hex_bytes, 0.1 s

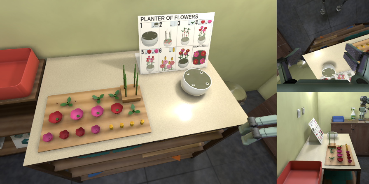R 341 343 114, 0 100 0, -99 0 15, 120. Base. Camera 629, 5 81 59, 100 -6 0

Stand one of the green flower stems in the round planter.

80080080080080080000192577B80C
